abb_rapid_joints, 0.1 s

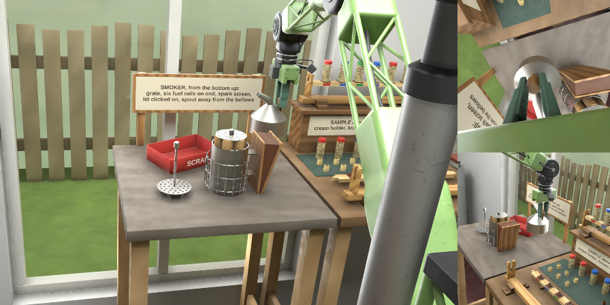R joints 5 43 73 0 64 -95, 995 -88 200, 0 0 -100, -100 0 0, 21. Torso joints 575. Base. Camera -446 497 681, 88 -27 -39, -25 -96 9
MoveAbsJ [5.4,43.3,73.0,0.0,63.8,-95.4], vmax, fine, tool0;
g_MoveTo 20.8;
Set_torso [574.7];
Set_base [0.0,0.0,0.0];

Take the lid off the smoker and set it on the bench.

MoveAbsJ [5.4,45.0,76.2,0.1,58.9,-95.5], vmax, fine, tool0;
g_MoveTo 0.0;
